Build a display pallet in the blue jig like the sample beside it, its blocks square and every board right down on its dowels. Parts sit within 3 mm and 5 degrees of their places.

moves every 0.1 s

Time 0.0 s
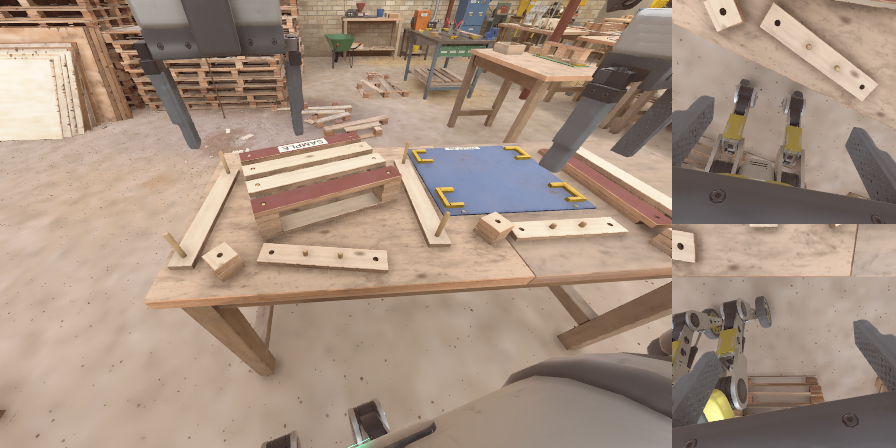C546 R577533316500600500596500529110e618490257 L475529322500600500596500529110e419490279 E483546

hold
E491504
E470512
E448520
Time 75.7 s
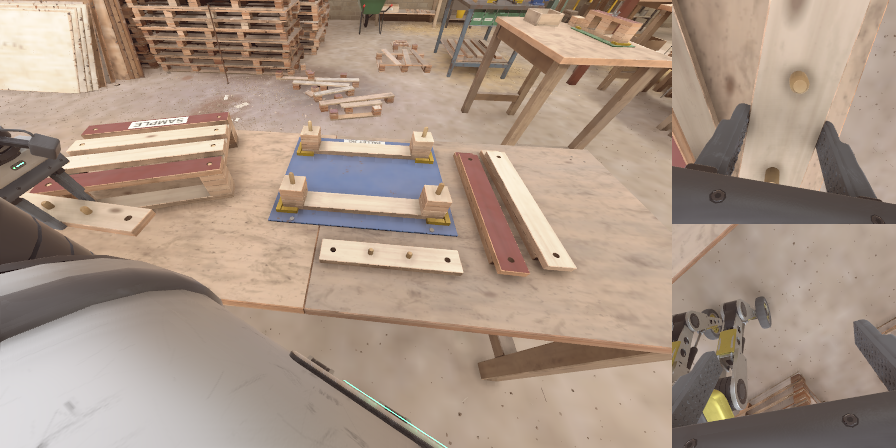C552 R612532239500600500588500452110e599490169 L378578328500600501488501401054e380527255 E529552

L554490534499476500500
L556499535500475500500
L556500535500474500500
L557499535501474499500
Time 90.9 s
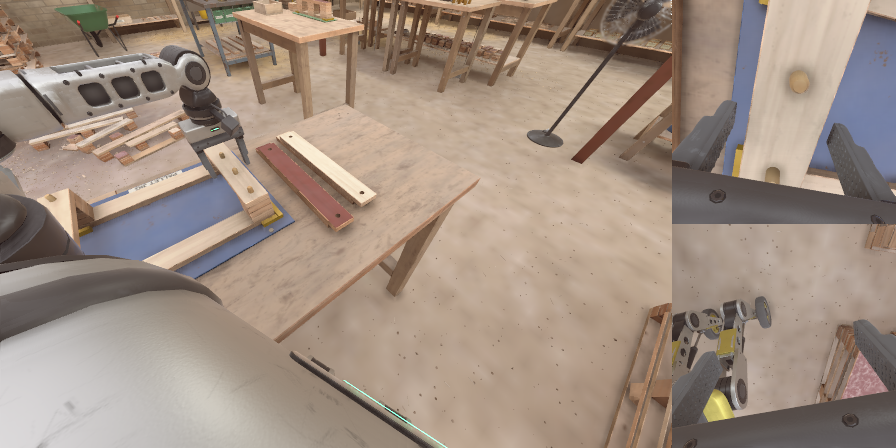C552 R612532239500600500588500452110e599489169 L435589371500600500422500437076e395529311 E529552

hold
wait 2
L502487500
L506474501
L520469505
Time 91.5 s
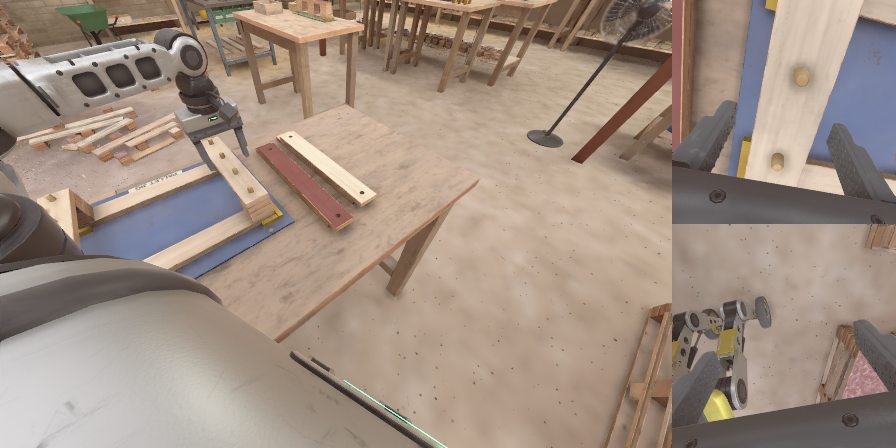C552 R612532239500600500588500452110e599489169 L437582372500600501422500437076e395528312 E529552

L535472510e519497523
L549483514e529498531
L557495515e537500534
L561500516e542501533
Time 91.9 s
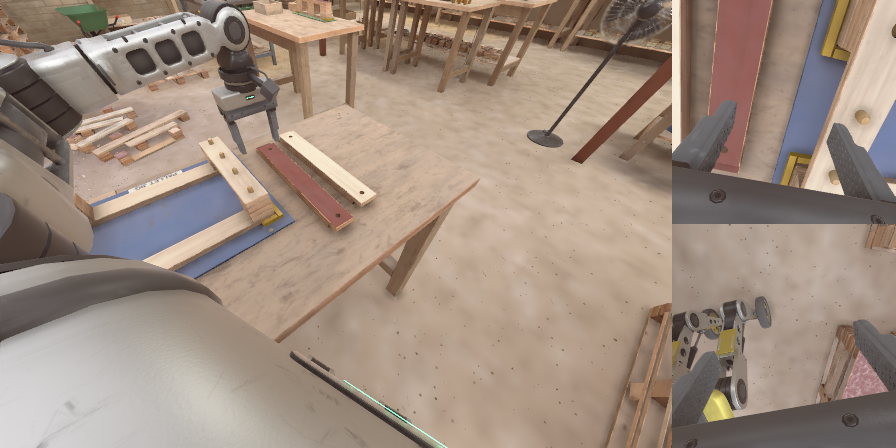C552 R612532239500600500588500452110e599489169 L459576378500600500422500437076e407528324 E529552

L562500517
L563500516
L561501516
L554502514
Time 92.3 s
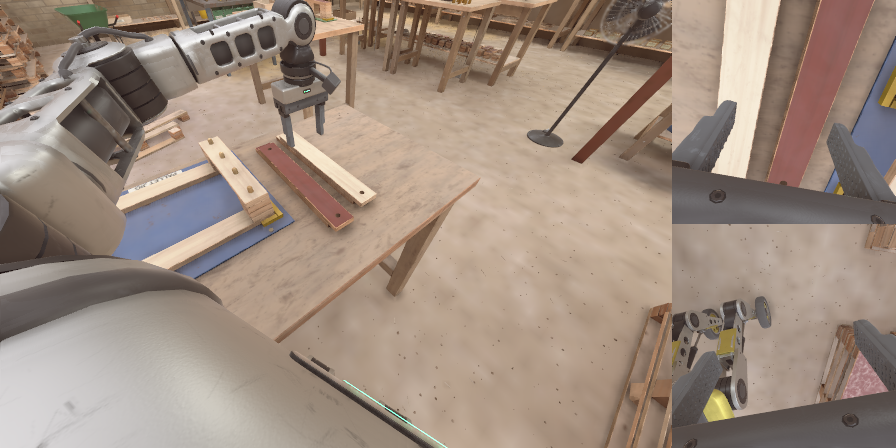C552 R612532239500600500588500452110e599489169 L486576385500600500422500437076e430528336 E529552

L544506512
L528514508
L514521504
L504515501
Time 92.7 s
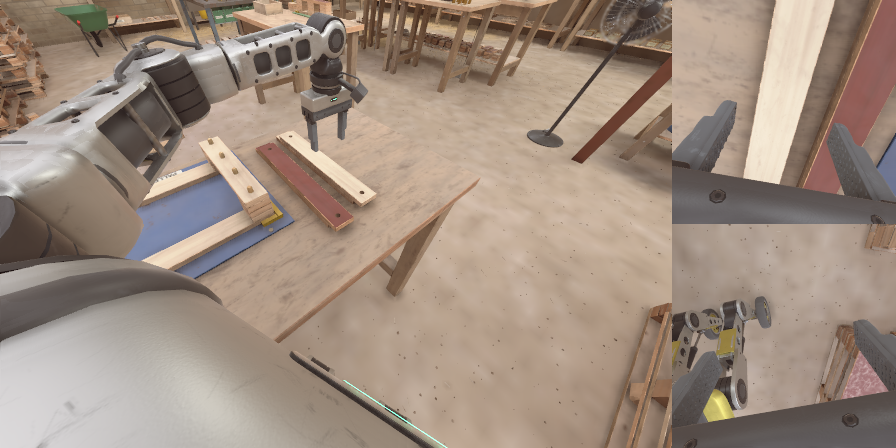C552 R612532239500600500588500452110e599489169 L497582387500600500422500437076e443531339 E529552

hold
L500500500
hold
L499502501
L494511507
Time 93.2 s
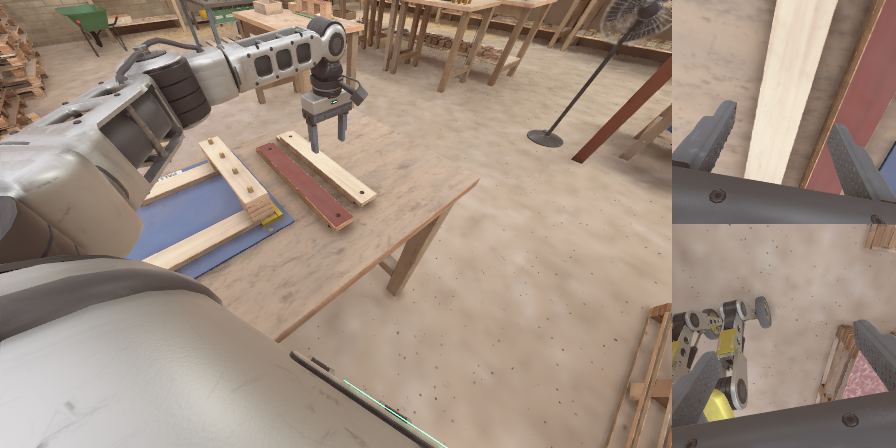C552 R612532239500600500588500452110e599489169 L497583388500600500422500437076e443531339 E529552

L489523513
L488532515
L489535514
L494532509
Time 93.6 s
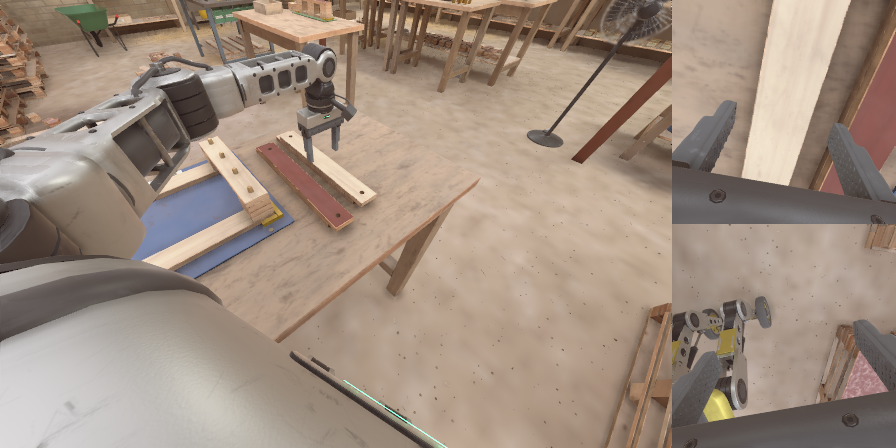C552 R612532239500600500588500452110e599489169 L492595393500600500422500437076e445536339 E529552

L498527503e504508499
L499515500
L500504500
hold
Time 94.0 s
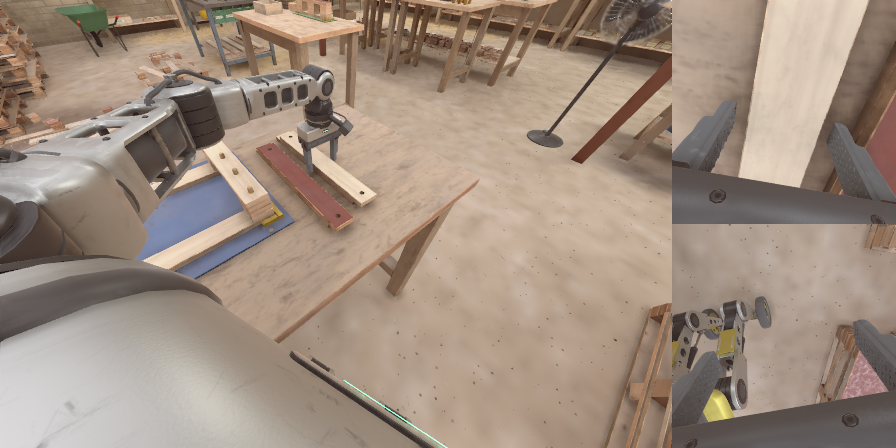C552 R612532239500600500588500452110e599489169 L491603394500600500422500437076e446539338 E529552

hold
L500500500500500500468
hold
hold
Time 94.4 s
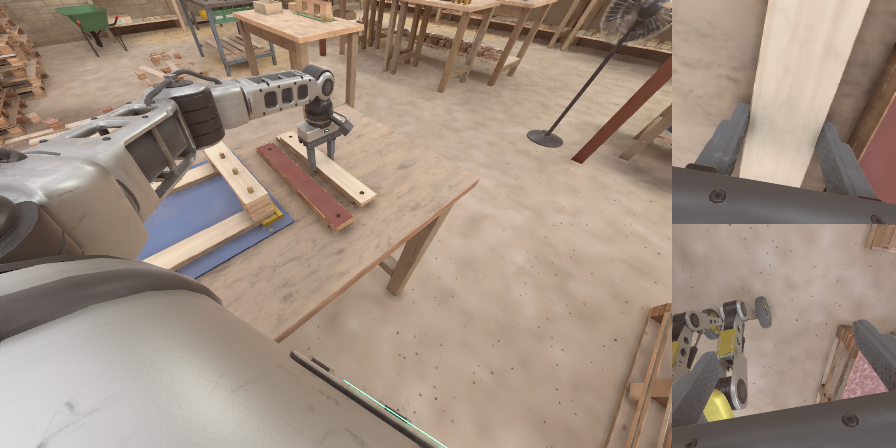C552 R612532239500600500588500452110e599489169 L491603394500600500422500437054e446539338 E529552

hold
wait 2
L500486500
L499470500
L497452497500498500500
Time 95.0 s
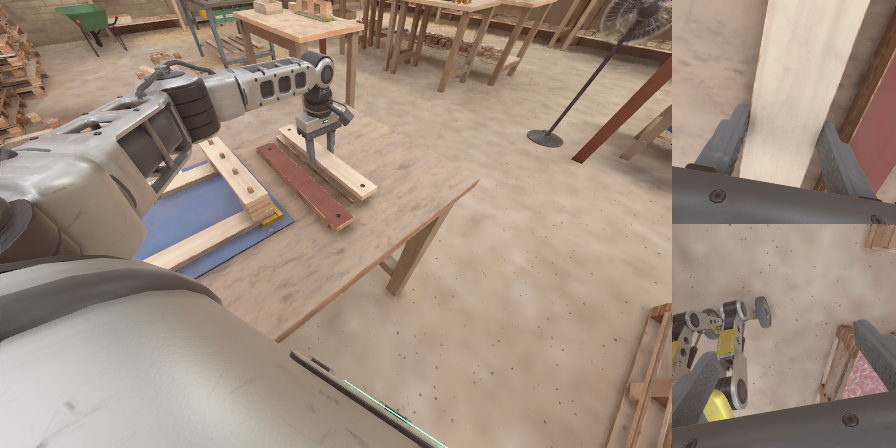C552 R612532239500600500588500452110e599489169 L491594394500600500422500437054e445537339 E529552

L490444492499494500500
L475450483500486500500
L459465473500478500500e446486486
L449482465499474499500e438493478
